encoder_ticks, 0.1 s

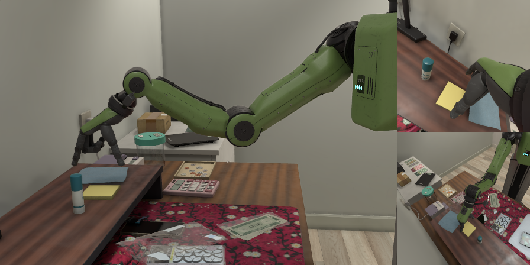R joints 51 6 71 -84 13, 717 -216 939, 3 7 -100, 97 -26 1, 72, tips 15 -12 123, 15 106 124, 6 43 74, -10 40 66. Torso joints 655. Camera 654 878 1258, -17 -96 -23, -98 18 -3
2627,2115,2854,1088,2194,72,15,-12,123,15,106,124,6,43,74,-10,40,66,655

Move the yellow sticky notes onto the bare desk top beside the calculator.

2601,2115,2827,1138,2197,72,15,-12,123,16,106,124,6,43,74,-10,40,66,655
